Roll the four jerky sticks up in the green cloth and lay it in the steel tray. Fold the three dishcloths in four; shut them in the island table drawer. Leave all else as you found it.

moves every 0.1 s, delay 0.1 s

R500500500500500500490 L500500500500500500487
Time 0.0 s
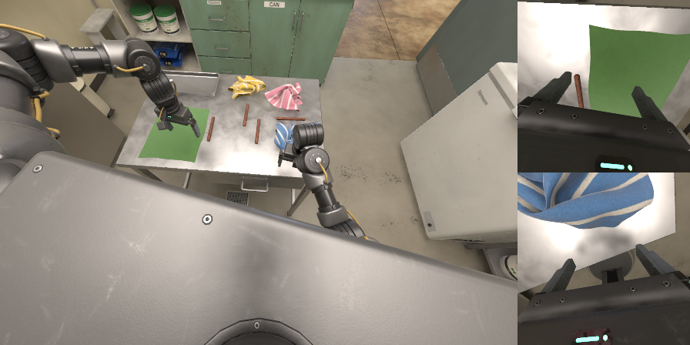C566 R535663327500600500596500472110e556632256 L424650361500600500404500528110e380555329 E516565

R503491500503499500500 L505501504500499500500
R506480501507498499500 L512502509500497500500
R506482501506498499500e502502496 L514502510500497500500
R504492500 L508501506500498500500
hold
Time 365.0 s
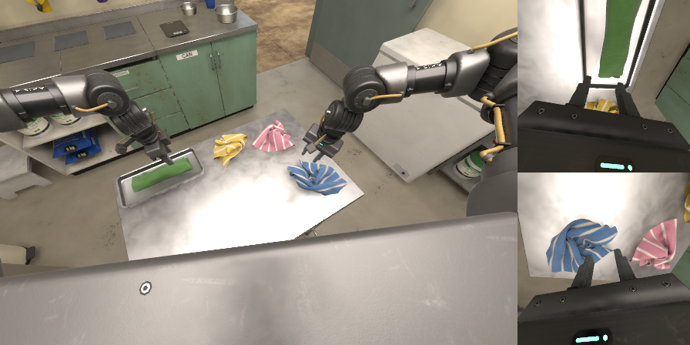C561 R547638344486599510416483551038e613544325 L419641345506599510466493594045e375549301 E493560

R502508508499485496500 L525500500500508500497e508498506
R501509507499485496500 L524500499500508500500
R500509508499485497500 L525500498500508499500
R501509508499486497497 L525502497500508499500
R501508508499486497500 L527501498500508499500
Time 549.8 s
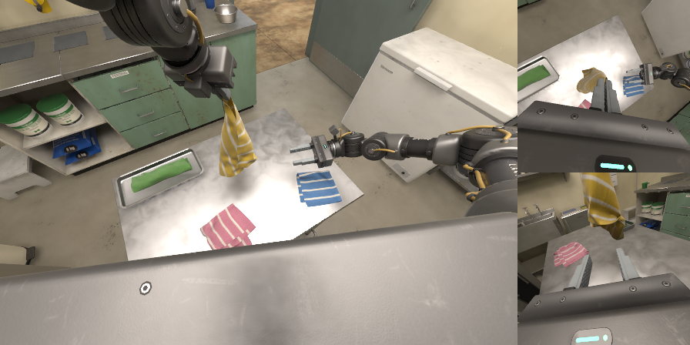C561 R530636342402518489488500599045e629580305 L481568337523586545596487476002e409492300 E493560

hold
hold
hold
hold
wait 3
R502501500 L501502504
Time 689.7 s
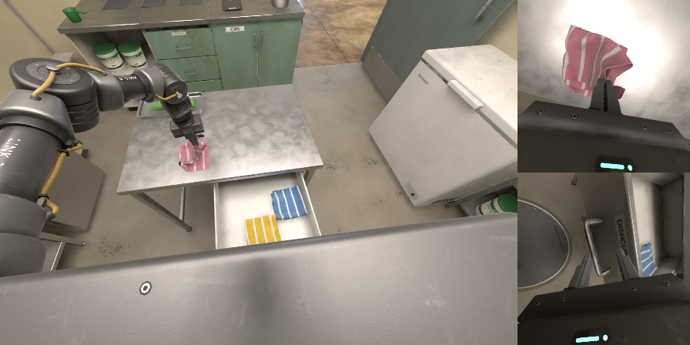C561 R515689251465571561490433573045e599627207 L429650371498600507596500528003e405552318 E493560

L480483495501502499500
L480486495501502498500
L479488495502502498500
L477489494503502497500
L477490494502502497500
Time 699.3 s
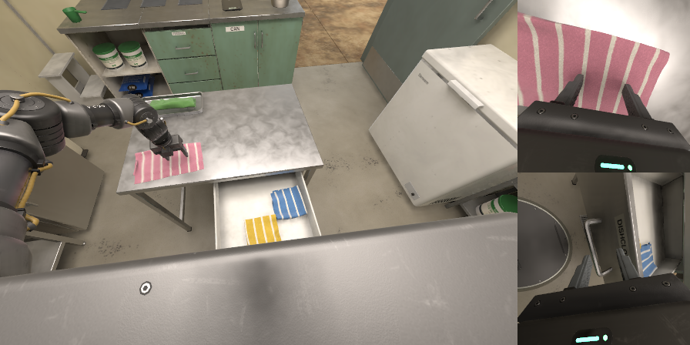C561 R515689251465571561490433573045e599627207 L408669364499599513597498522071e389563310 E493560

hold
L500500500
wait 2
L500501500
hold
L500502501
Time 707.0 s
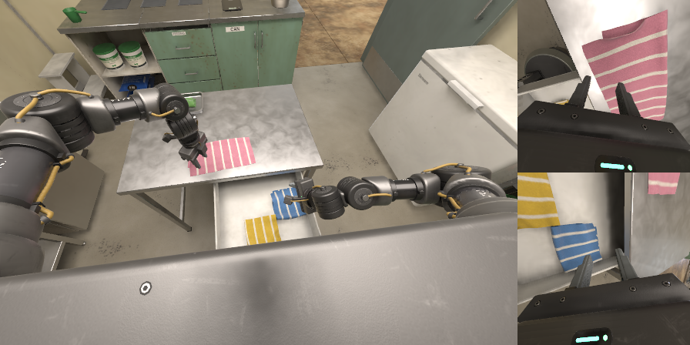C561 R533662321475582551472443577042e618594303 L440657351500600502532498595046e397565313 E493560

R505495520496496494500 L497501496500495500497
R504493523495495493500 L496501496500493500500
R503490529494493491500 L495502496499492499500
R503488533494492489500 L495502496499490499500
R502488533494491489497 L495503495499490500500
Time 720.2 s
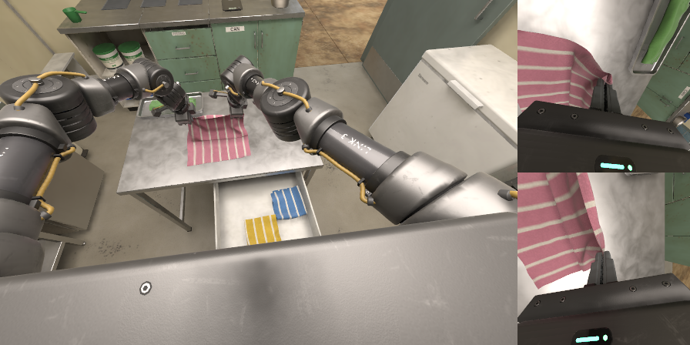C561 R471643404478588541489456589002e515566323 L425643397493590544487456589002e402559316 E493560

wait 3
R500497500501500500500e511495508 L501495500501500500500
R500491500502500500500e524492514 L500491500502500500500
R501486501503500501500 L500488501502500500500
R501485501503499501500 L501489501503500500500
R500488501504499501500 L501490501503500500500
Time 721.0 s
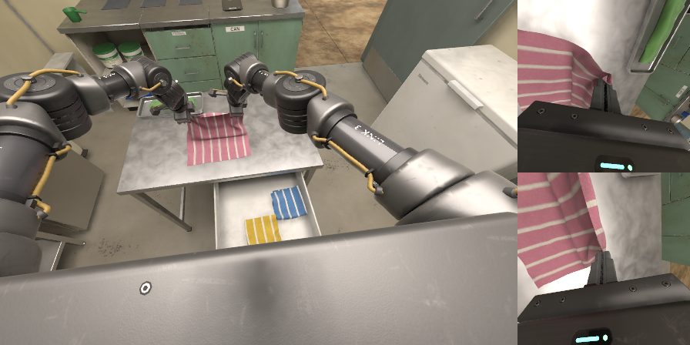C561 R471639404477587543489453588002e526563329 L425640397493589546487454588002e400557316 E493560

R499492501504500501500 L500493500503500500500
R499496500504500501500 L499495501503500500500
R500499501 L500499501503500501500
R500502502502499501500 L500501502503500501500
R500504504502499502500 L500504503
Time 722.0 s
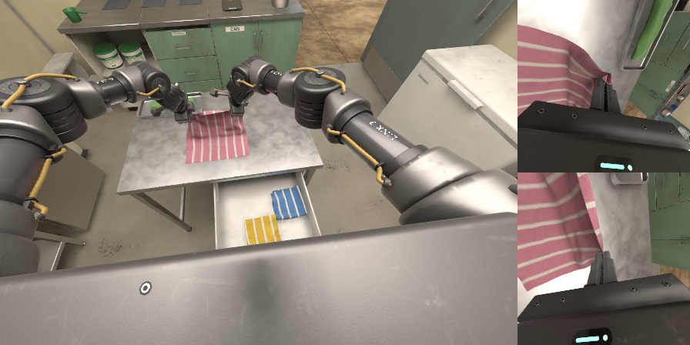C561 R471640408473582550489446583002e530566330 L425641400493584554488446583002e399560315 E493560

R499507504501500501500
R500502502 L500501501501500500500
hold
hold
hold
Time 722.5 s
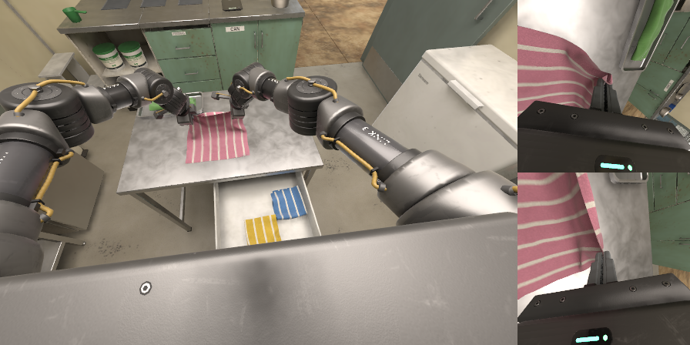C561 R470643409472581551490444582002e528568329 L425643402492583555488444582002e399562315 E493560

hold
R500501493497500499500 L499501495497501500500
R500502485495501497500 L499501489494501499500
R500502481494501497500 L499501485493501499500
R500502481493501497500 L500501484493501499500
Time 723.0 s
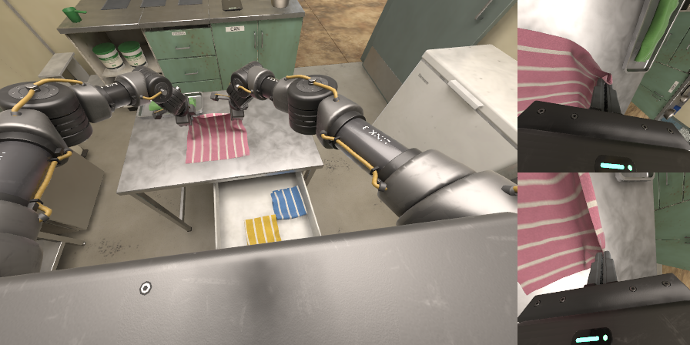C561 R470644405475585547489449585002e528567329 L424644398493586550488450586002e398561315 E493560

R501502482493501497500 L500502485493501499500
R501502483494501498500 L501502486493500499500
R501502484494500498500 L501503486493500499500
R502502484494500498500 L501503485493500499500
R501503484494500499500 L500503484493500499500e500495501
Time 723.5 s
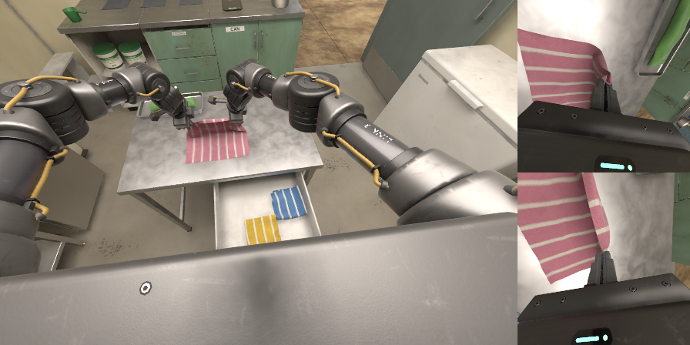C561 R471645396479590538488459591002e528566329 L424645391495592539488460591002e398560314 E493560

R501504484495500499500 L500504483493500499500
R502506483495500498500 L501505483493500499500
R503507483495501498500 L501506483494500499500
R502508482494501498500 L501508483494500500500
R502509482495501497500 L501510483494500500500
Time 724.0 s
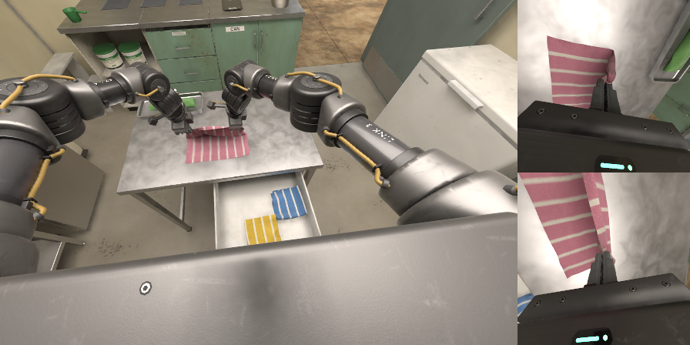C561 R471648388481594530488468594002e529567329 L425648382497596529488470595002e397559314 E493560

R502511483495500497500 L501511483494500499500
R503512484495500497500 L502512484494500499500
R503512485495501498500 L502512485494500499500
R502512486496501498500 L502512487495500500500
R502513487497500499500 L501513488496500500500
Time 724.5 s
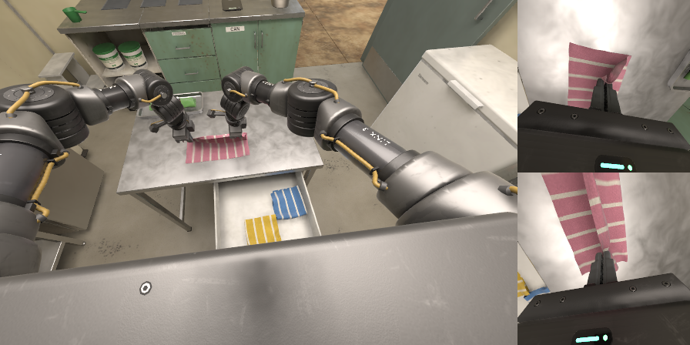C561 R472654380486596522488476596002e528569328 L426654375498598520487480597002e397562314 E493560

R502514488497500499500 L501515488496500500500
R502515489497500499500 L501515488496500499500
R502515490497500498500 L501514490496500499500
R501515491497500498500 L501514491496500500500
R501515492 L501515492497500500500
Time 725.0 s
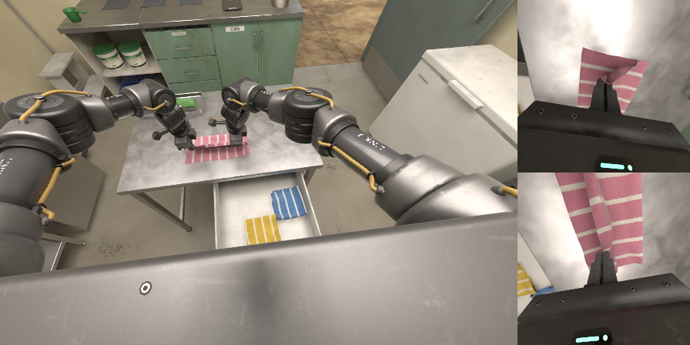C561 R473661375488598517487481597002e525574326 L426661369499599513487487598002e398567313 E493560

R501514493498500499500 L501514493497500500500
R501514494 L501514494
R501514494498500499500 L501514494498500500500
R501514496 L500513495498500500500
R501508498 L500508498
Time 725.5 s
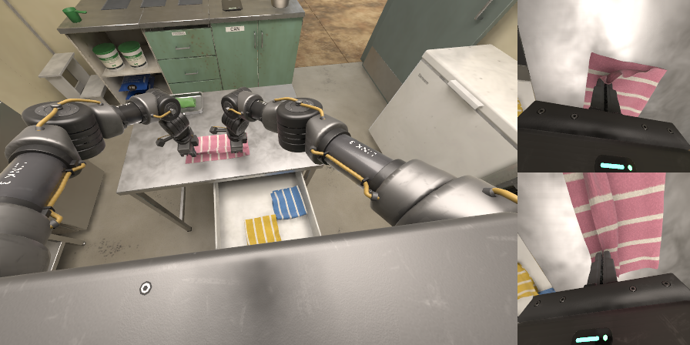C561 R473669372489598514487484598002e521577322 L426669366499600509487491599002e401571313 E493560

hold
R501500500
hold
hold
hold
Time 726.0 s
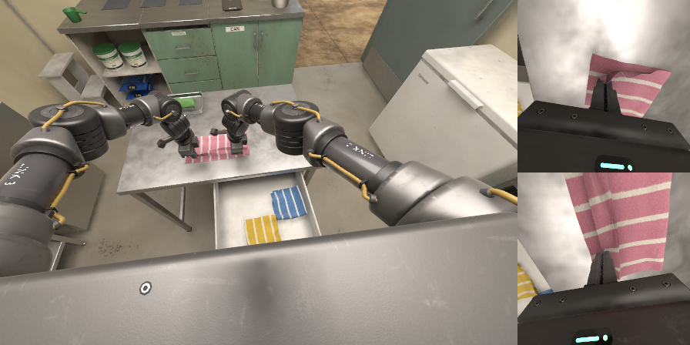C561 R473670372489598514487484598002e521578322 L427669366499600509487491599002e401572313 E493560

R501500497 L500500497
R501500494 L501500494
R502500493 L501500493499500500500
R502499493500500500510 L501499493499500500510
R501499493500500500507 L500499493500500500506
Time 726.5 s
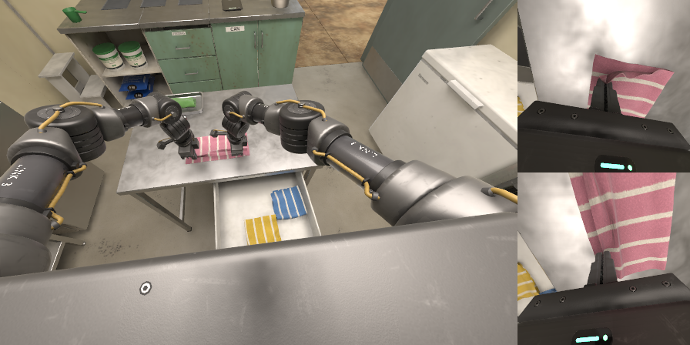C561 R474670369489598515487484598002e526579324 L427669364499600508487492599004e399572313 E493560

R500500493500500500513 L500500493500500500510
R500500493e505498503 L501500493
R501499493499500500510 L502500494500500500515
R501499494 L501499494
R501499493 L501499493
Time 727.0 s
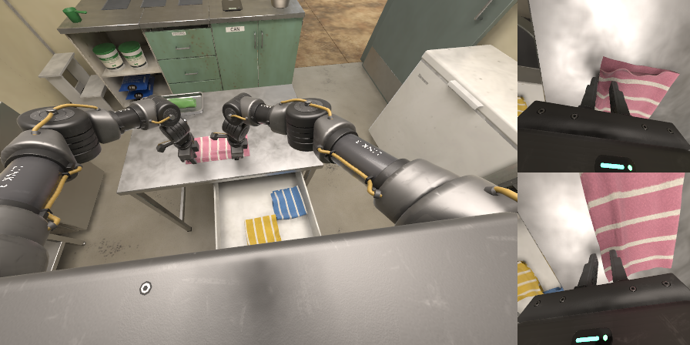C561 R474670366489598514487485598023e529579325 L427670361499600509487491599022e397572311 E493560

R502498492 L501497491
R502496491 L502496490
R501495490 L501494491
R502493491500500500503 L501493492500501500506
R502489493501499500500 L501489495500505500500e494489500
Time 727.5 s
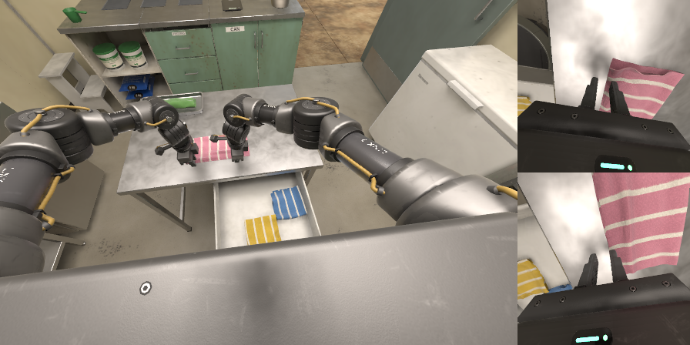C561 R475668362489598514487485598025e534579327 L428667356499600509488491599022e393571310 E493560

R503485496501498501503 L501485499500510500509
R506480498501497501500 L501480501500512501500
R509478499501497501500 L501478501500513501504
R511479499501497501500 L501480501501512501500
R511484498501497501503 L502484501501512501504
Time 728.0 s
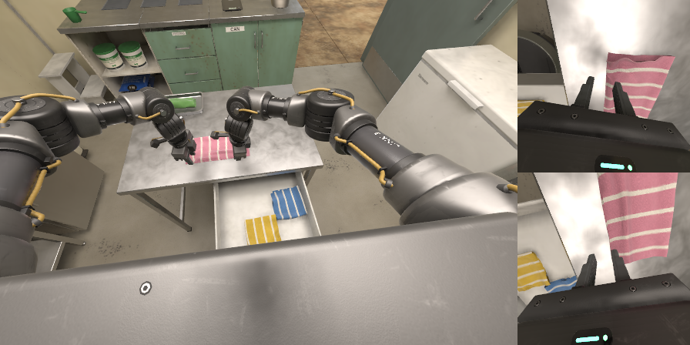C561 R478658360487598516483482597028e542575331 L428658356499600510507490599035e390564310 E493560

R512490497502496500500 L502489502500514502500
R514494497502495499500 L503493503500515502503
R516497497502495498500 L504496504500515502500
R518497496503495498503 L504497506501516502504
R520498495503495498500 L504497507501516502500
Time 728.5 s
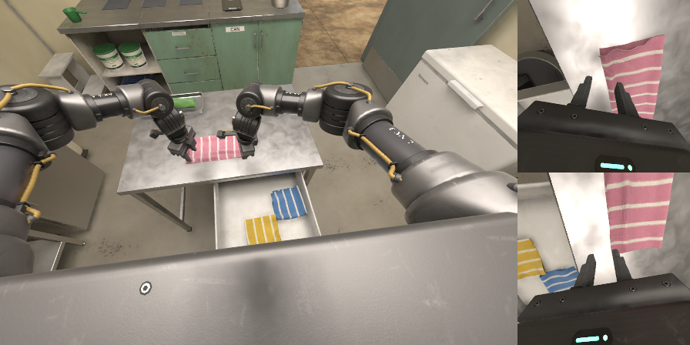C561 R485655359487597519475479594034e551574333 L430655358499599511533490594046e392560312 E493560

R521498494503495498500e520493504 L505498507501516502503
R522498494502495498500e520491504 L507498507500516502500
R524498494502495498500 L507498508500515502504
R525498494502495498500 L507497509501515502500
R525499494503495498503e522494502 L508498509501516502503
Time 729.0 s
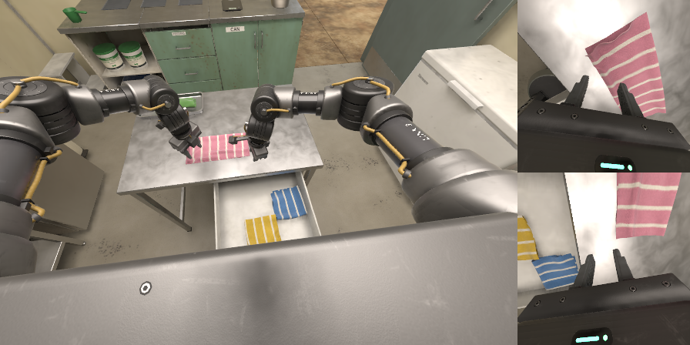C561 R497654356489597522466475591034e563571334 L433654362498599512557491581053e396558314 E493560

R525499493503495498500e521491502 L508498509500516502500
R524499493502496498504e521495500 L508498508500515502504
R524499493502496498500 L508497509501515502500
R524500493502495498500 L508497509501516502504
R524500493503495498500 L509497509501515502500
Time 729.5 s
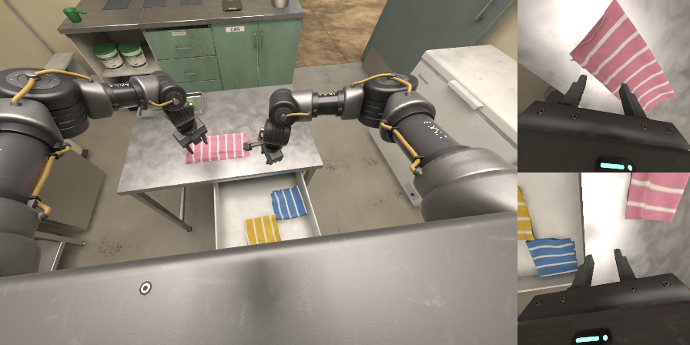C561 R509654352490596526458472586038e574569334 L437653367498599513578493562064e402556317 E493560

R524500493503495498500 L509497508501515502504
R524501492503496498500 L511497507501515502500
R524501492503496498503 L511496508501514502504
R524501492504495498500 L513496509501514502500
R525502492504495498500 L513496509501514502504
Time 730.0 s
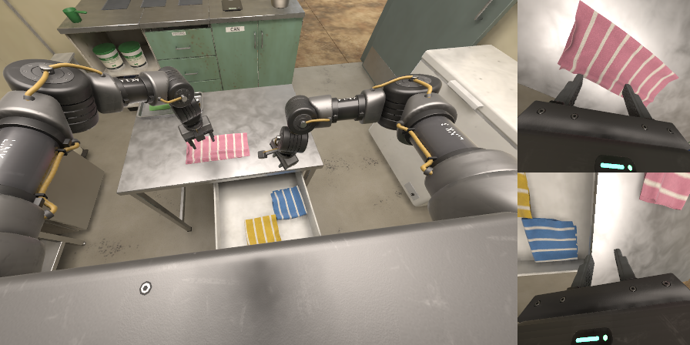C561 R521654348491595531450469581041e585569332 L442651371498599515592495540072e409554319 E493560

R526503491503496499500 L514496509500515503500
R525503491503496499500 L514495509500515503504
R526503491503496498500e524500492 L516495509501515502500
R524503491503496498500e522500492 L514496508501513502500
R515502494502497499500e515500494 L509498505501509501500e512494502
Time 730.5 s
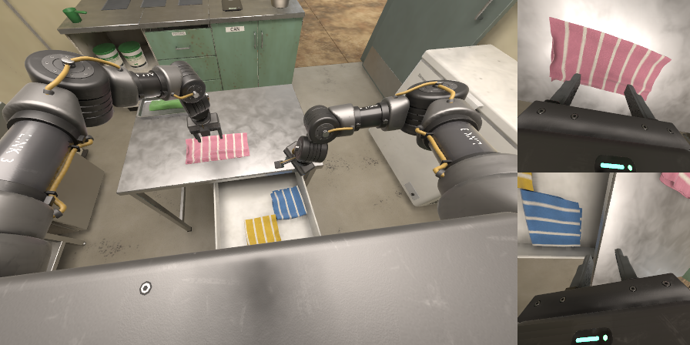C561 R534655344491593536443466575041e598570328 L449649375498599516599499515080e417552321 E493560

R505501497 L503499502e505494501
Le500497500
L499500500
hold
hold
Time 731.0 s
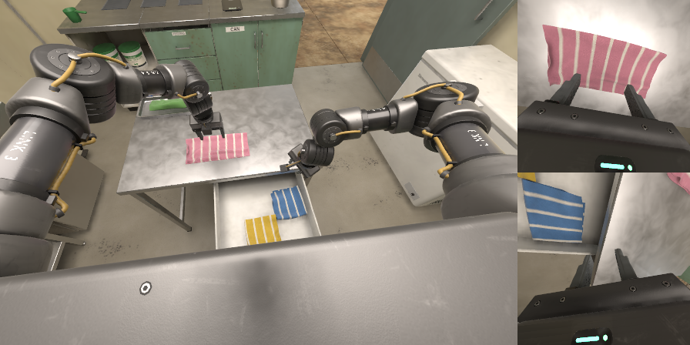C561 R536656343491593536442466574041e600570327 L451649376499599517599499512080e419550321 E493560

hold
hold
hold
L500500500
hold
hold
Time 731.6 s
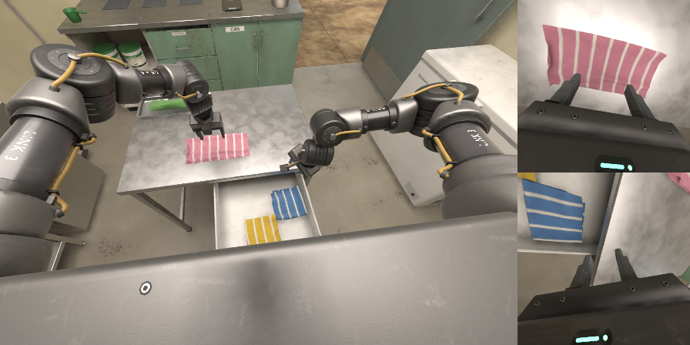C561 R536656343491593536442466574041e600570327 L451648376499599517599499512080e419550321 E493560

L500517504
L499534509500499501500
L499541510
L499534510
L499527506
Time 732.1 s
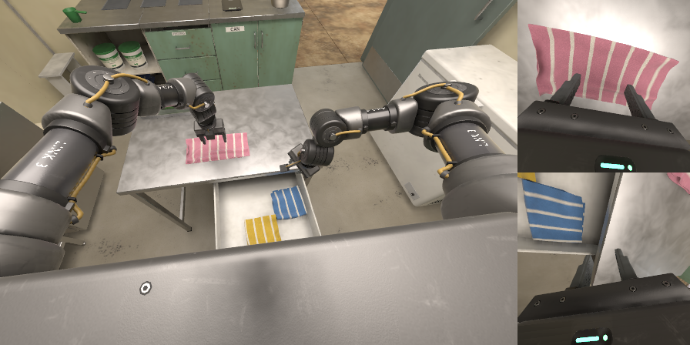C561 R536656343491593536442466574041e599570327 L450662380498599516599500513080e427562321 E493560

L499521503
L500516502
L500512502
hold
L500503500
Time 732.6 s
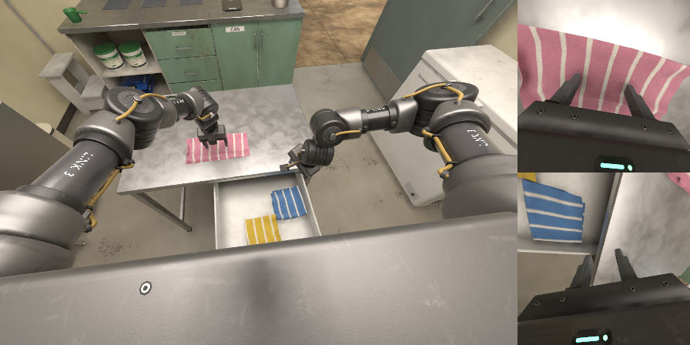C561 R536656343491593536442466574041e599570327 L450670381498599516599500513080e432569320 E493560

L500500500
hold
hold
L500500500
L500502500
L500503500
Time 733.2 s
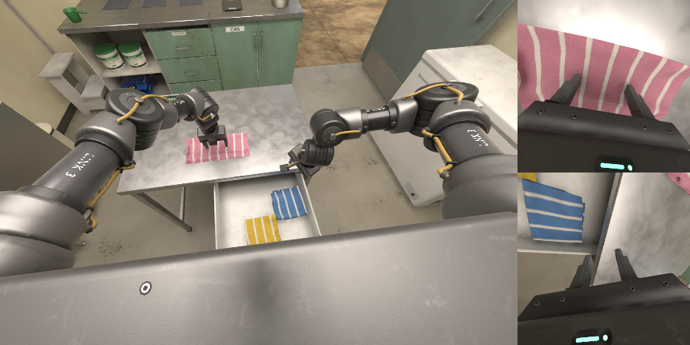C561 R536656343491593536442466574041e599570327 L450670381498599517599500513080e432570320 E493560

L500503501
L500503501
L500504500
L500504500
L499504500
